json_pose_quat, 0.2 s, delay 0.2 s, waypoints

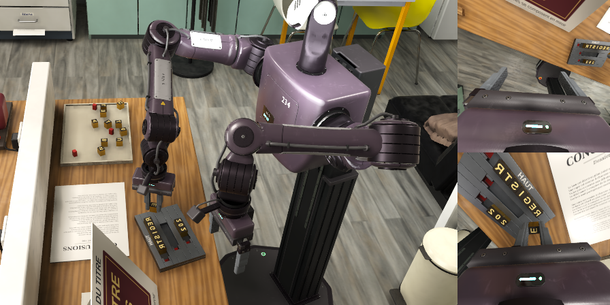R 473 -49 892, 0 0 -100, 81 -59 0, 21. L 457 333 1126, 0 0 -100, 0 -100 0, 110. Base. Camera 881 973 2029, -41 -65 -64, -89 45 10
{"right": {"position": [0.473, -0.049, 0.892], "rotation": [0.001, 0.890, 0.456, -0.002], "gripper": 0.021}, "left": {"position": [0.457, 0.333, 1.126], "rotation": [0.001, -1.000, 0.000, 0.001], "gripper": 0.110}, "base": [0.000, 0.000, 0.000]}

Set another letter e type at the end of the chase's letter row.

{"right": {"position": [0.488, 0.069, 0.892], "rotation": [0.000, 0.746, 0.666, -0.001], "gripper": 0.000}}
